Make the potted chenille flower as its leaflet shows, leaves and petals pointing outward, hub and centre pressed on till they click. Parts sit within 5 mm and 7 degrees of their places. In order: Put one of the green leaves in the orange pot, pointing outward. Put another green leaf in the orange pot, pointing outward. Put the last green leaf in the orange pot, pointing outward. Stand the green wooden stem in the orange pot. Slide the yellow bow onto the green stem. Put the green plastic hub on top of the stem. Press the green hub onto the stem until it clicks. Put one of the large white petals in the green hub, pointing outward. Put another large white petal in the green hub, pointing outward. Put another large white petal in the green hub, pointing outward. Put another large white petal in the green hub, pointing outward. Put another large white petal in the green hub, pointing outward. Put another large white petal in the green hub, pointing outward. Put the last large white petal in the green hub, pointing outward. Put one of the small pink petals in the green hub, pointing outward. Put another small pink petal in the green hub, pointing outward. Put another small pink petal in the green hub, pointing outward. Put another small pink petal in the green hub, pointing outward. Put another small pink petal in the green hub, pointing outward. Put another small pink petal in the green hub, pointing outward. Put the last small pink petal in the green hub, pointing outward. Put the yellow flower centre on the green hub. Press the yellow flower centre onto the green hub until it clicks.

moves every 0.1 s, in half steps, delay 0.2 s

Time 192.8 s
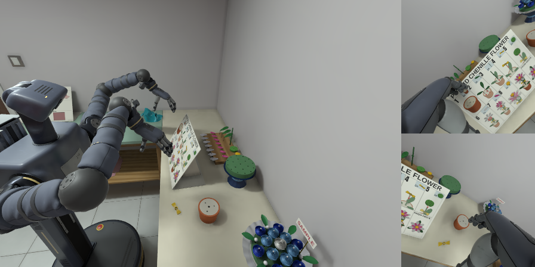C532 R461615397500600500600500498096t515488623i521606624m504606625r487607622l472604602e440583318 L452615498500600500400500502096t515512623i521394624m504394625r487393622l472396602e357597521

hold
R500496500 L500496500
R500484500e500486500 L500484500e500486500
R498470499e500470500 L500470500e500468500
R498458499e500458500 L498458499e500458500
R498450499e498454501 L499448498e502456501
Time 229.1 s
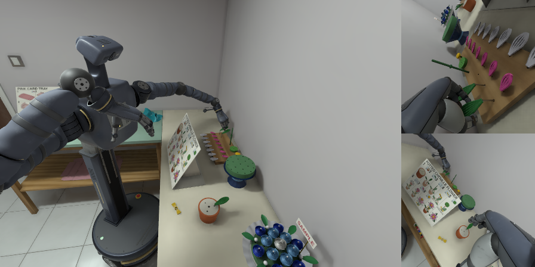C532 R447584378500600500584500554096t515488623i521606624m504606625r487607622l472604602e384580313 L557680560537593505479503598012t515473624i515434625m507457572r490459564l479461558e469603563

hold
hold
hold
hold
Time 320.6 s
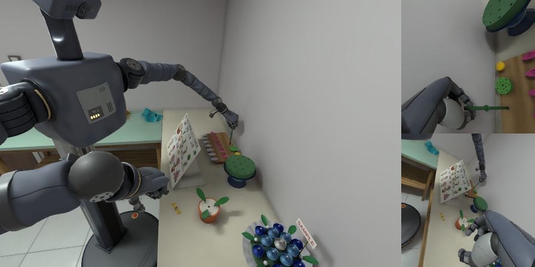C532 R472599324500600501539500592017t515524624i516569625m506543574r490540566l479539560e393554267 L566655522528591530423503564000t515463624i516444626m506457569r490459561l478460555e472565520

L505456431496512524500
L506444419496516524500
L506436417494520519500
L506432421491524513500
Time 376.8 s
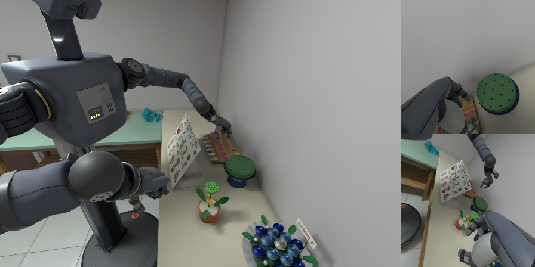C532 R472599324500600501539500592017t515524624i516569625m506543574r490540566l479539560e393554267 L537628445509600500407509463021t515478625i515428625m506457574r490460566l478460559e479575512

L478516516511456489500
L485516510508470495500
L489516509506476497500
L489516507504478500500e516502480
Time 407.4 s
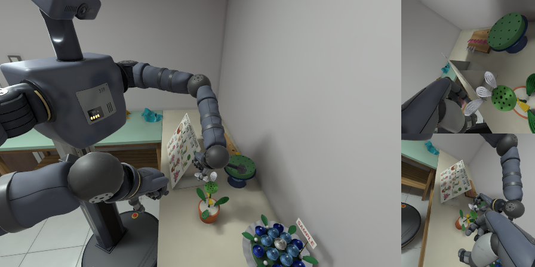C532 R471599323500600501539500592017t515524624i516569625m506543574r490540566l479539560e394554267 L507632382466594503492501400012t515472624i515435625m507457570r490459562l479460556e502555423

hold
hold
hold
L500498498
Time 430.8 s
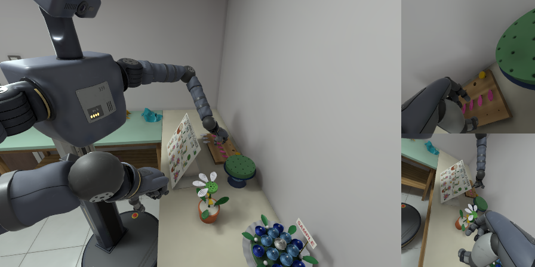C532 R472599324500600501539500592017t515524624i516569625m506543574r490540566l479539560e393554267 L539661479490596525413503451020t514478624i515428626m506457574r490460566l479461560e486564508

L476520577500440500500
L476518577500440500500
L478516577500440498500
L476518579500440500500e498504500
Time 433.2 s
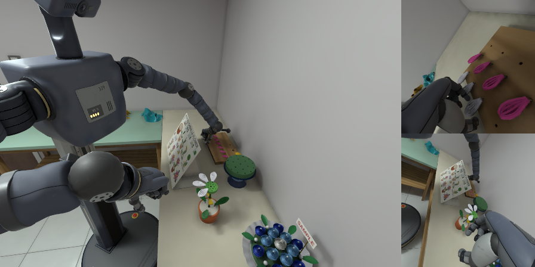C532 R472599324500600501539500592017t515524624i516569625m506543574r490540566l479539560e393553267 L521690526474596498519503402022t515479624i515427626m506457574r490460566l479461560e485584500

Lt500495500i500506500
hold
Lt500496500i500506500
Lt500496500i500506500
Lt500499500i500503499
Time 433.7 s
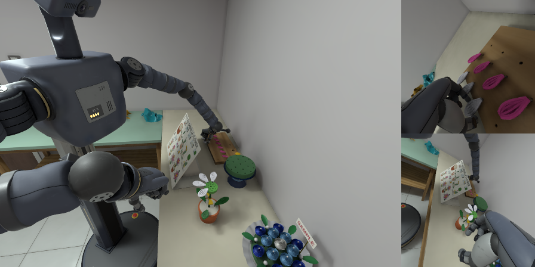C532 R472599324500600501539500592017t515524624i516569625m506543574r490540566l479539560e393553267 L521690526474596498519503402016t515475624i515431626m506457574r490460566l479461560e485584500

Lt500498500i500503499m500500498r500500499l500499499
Lt500498499m500500497r500499498l500499498
Lt500495499i500504499
Lm500500498r500499498l500500498
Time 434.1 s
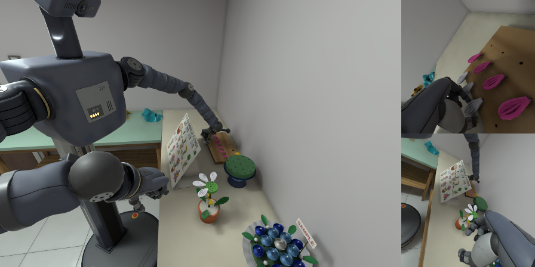C532 R472599324500600501539500592017t515524624i516569625m506543574r490540566l479539560e393553267 L521690526474596498519503402015t515475625i515434626m506457574r490460566l479461559e485584500

hold
hold
L500492500
L500484500
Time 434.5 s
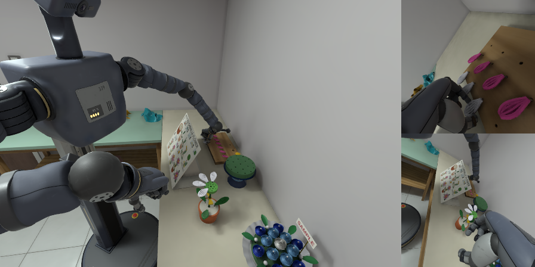C532 R472599324500600501539500592017t515524624i516569625m506543574r490540566l479539560e393553267 L521690526474596498519503402013t515474624i515434625m506457571r490459563l479460557e485584500

L500478500e503478512
L500478496
L503474486502506498500
L507470471504512496500
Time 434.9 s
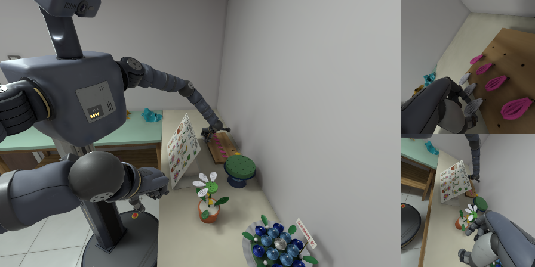C532 R472599324500600501539500592017t515524624i516569625m506543574r490540566l479539560e393553267 L521687526474596498519503402013t515473624i515434625m506457571r490459563l478461557e485581502

L511456451505520493500
L515442432507530489500
L518434422507536489500
L520432420505540489500
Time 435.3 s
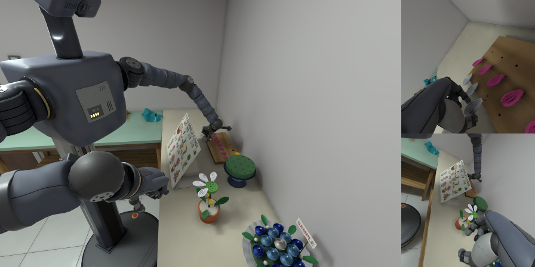C532 R472599324500600500539500592017t515524624i516569625m506543574r490540566l479539560e393553267 L523680520477597502510505401013t515473624i515435625m506457571r490459563l478461557e484575506

L524434419501546492500
L526438419501548494500
L526442419500552496500e502476504
L526446423498556498500e502474504
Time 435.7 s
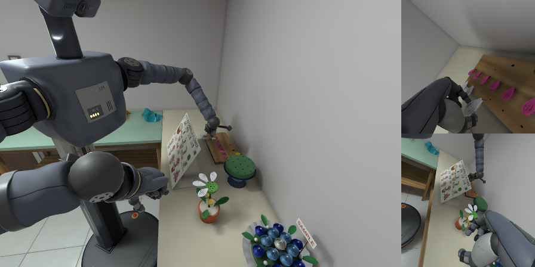C532 R471599324500600501539500592017t515524624i516569625m506543574r490540566l479539560e393553267 L528665503487599511481509402012t515473624i515435625m506457571r490459563l478461557e483567510

L527452427498558502500
L527458429501560506500
L527464427501562506500
L524470425499562508500
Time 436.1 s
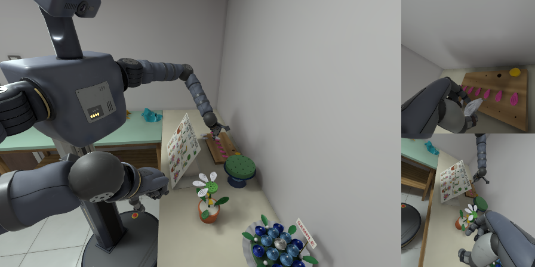C532 R472599324500600501539500592017t515524624i516569625m506543574r490540566l479539560e393553267 L534654486494599515443509418012t515473624i515435625m506457571r490459563l478461557e483562511

L522472425499562510500
L520474424499560510500
L516478420501560510500e515488486
L514482420503560510500e520488480
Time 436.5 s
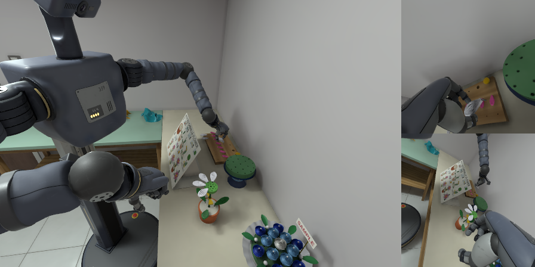C532 R472599324500600500539500592017t515524624i516569625m506543574r490540566l479539560e393553267 L539647472495598518415505448012t515473624i515435625m506457571r490459563l478461557e484560511

L514486418503560512500e522488478
L513488416503560512500
L511488416505560512500
L509490415507560509500
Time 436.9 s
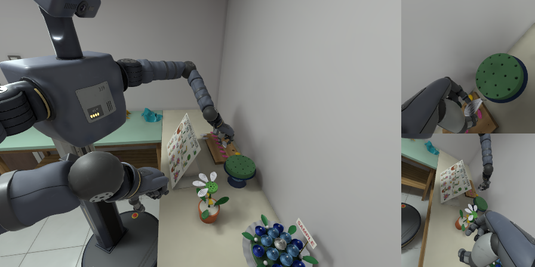C532 R471599324500600501539500592017t515524624i516569625m506543574r490540566l479539560e393553267 L543642452496598522400497497012t515473624i515435625m506457571r490459563l478461557e488557507

L507490415509560509500
L504492417509562507500e531488453
L502490417509562505500e529484453
L496490422509562505500e526488455
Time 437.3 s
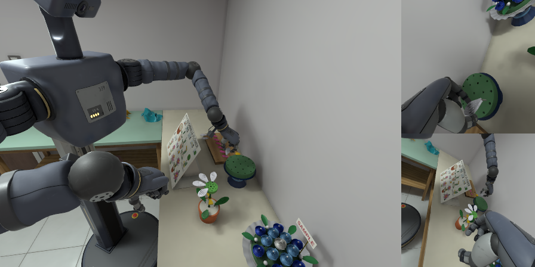C532 R472599324500600500539500592017t515524624i516569625m506543574r490540566l479539560e393553267 L545640434500596528410488541012t515473624i515435625m506457571r490459563l478461557e494556498

L492490426506562503500e520488462
L489488429504562502500e518484464
L483488433502564502500
L479486436502564502500
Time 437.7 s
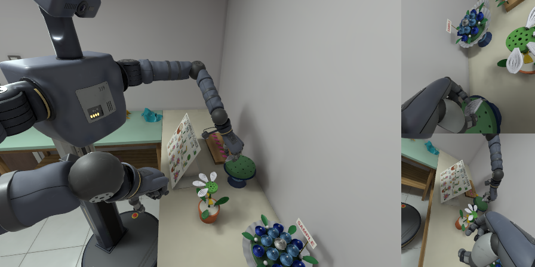C532 R472599324500600501539500592017t515524624i516569625m506543574r490540566l479539560e393553267 L545638417511594532439481577012t515473624i515435625m506457571r490459563l478461557e500553488

L478486440500564502500
L474486444500564502500
L471484451498564502500
L467482453496564504500
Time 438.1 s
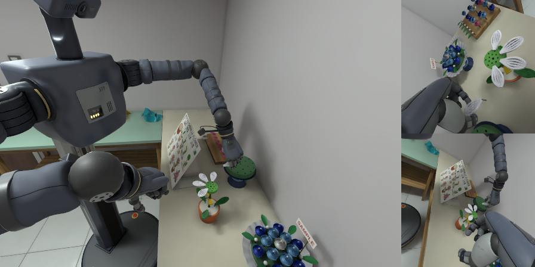C532 R472599324500600500539500592017t515524624i516569625m506543574r490540566l479539560e393554267 L541635402524594525481479596012t515473624i515435625m506457571r490459563l478461557e503550481

L465484455495564507500e506510481
L463486458495564507500
L465486457494564505500
L467490457492564505500
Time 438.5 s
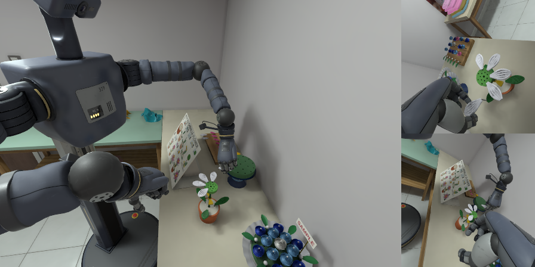C532 R472599324500600501539500592017t515524624i516569625m506543574r490540566l479539560e393553267 L536632392530595512522480595012t515473624i515435625m506457571r490459563l478461557e505551477

L471490457491564507500
L473494456491564507500e509528447
L477496456488564505500e508522441
L482498458487562507500
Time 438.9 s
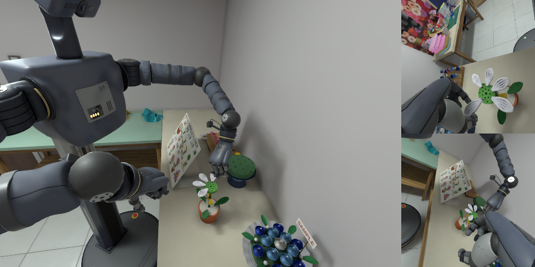C532 R471599324500600501539500592017t515524624i516569625m506543574r490540566l479539560e393553267 L528629382527596494565487575012t515473624i515435625m506457571r490459563l478461557e506558470

L488502459485560510500
L492508461483558510500
L495522472489540507500
L497536488494518503500
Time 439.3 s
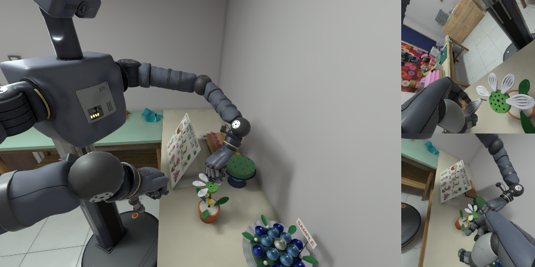C532 R471599324500600500539500592017t515524624i516569625m506543574r490540566l479539560e393554267 L523628371511596473595498532012t515473624i515435625m506457571r490459563l478461557e507564456

L500530498
L500512502500500500500
hold
hold
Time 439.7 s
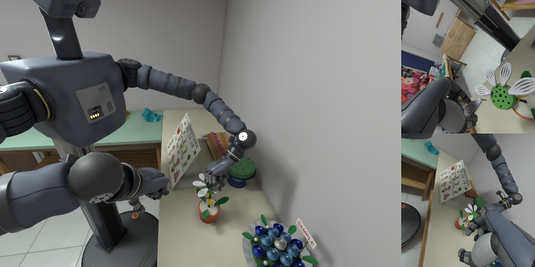C532 R472599323500600501539499592017t515524624i516569625m506543574r490540566l479539560e393554267 L522634366502594466599503514012t515473624i515435625m506457571r490459563l478461557e506570447

L500512500
L500522500e499504492
L500522500
L500516500
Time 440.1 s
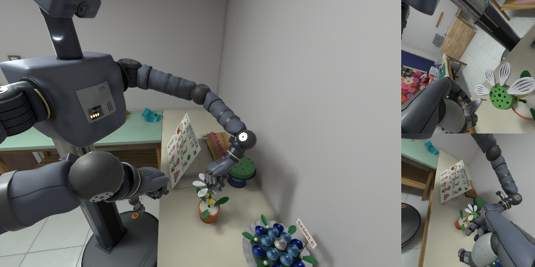C532 R471599324500600501539500592017t515524624i516569625m506543574r490540566l479539560e393554267 L522635367502594466599503514012t515473624i515435625m506457571r490459563l478461557e506571446

L498514500
L500510500
L500508500
L500510500
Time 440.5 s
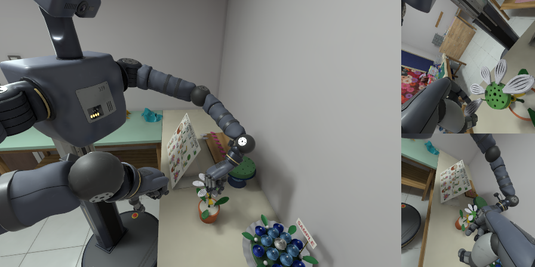C532 R472599324500600501539500592017t515524624i516569625m506543574r490540566l479539560e393553267 L522639366502594466599503514012t515473624i515435625m506457571r490459563l478461557e505572445

L500510500
L500508500
L500506500
hold
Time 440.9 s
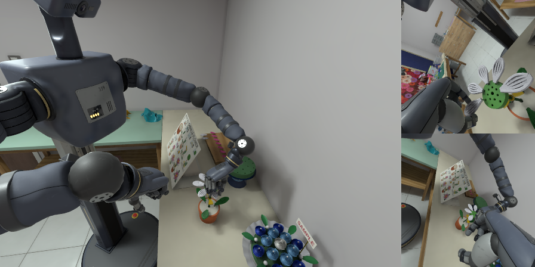C532 R472599324500600501539500592017t515524624i516569625m506543574r490540566l479539560e393553267 L522641366502594466599503514012t515473624i515435625m506457571r490459563l478461557e505573445

hold
hold
L500502500
L500506500
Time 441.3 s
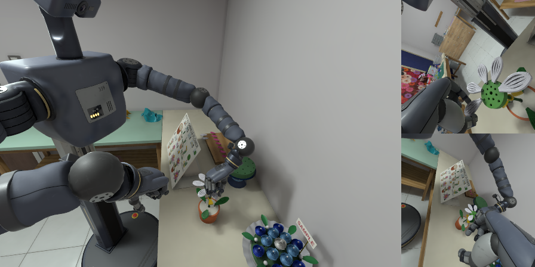C532 R472599324500600501539500592017t515524624i516569625m506543574r490540566l479539560e393553267 L522642366502594466599503514012t515473624i515435625m506457571r490459563l478461557e505574444

hold
hold
L500500502
hold
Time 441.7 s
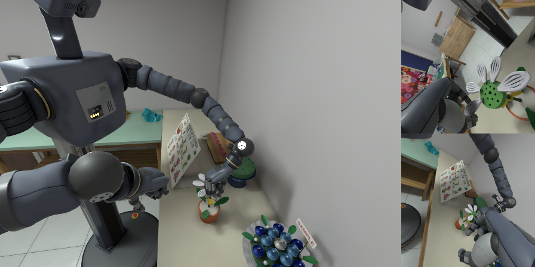C532 R472599324500600501539500592017t515524624i516569625m506543574r490540566l479539560e393553267 L522643366502594466599503514012t515473624i515435625m506457571r490459563l478461557e504574444

hold
hold
Lt500499500i500501500
Lt501500500i500501500
Lt500502500i500498500
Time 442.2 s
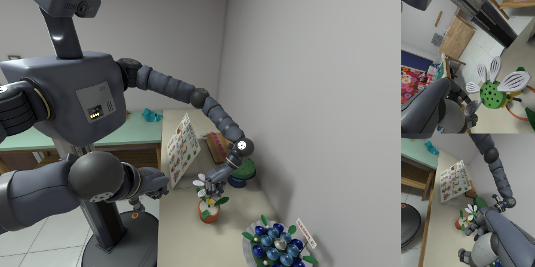C532 R472599324500600501539500592017t515524624i516569625m506543574r490540566l479539560e393553267 L522643367502594466599503514012t515473624i515435625m506457571r490459563l478461557e504574444

Lt500503500i500497500
Lt500504500i500496500
Li500496500
Lt500502500m500500502r500500502l500500501
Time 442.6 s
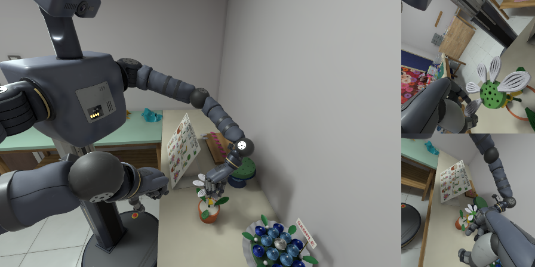C532 R472599324500600501539500592017t515524624i516569625m506543574r490540566l479539560e393553267 L522643367502594466599503514015t516475624i515434625m506457571r490459563l478461557e504574444

Li500498500l500500502
L500492502m500500502
L498478504m500500502r500501501
L499470508r500501501l501500501
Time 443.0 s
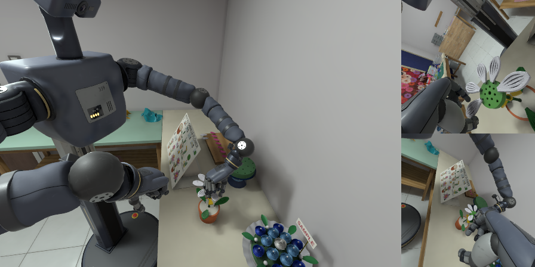C532 R472599324500600501539500592017t515524624i516569625m506543574r490540566l479539560e393553267 L522643367502594466599503514019t516477624i516430625m506457572r490459564l478461557e504574444

L497472510502496500500
L498480516502482500500
L496488524502466502500e505484564
L500494534504452502500e502482578
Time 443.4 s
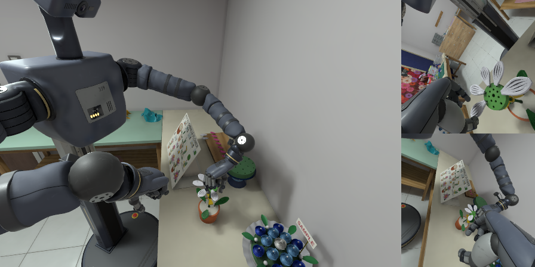C532 R472599324500600501539499592017t515524624i516569625m506543574r490540566l479539560e393553267 L522638368503594467599502515020t515478624i516429625m506457574r490460566l479461559e505572448

L504496542506442501500e498482583
L509498547508438501500e493480583
L513498549508438501500e490472577
L515498547510438503500
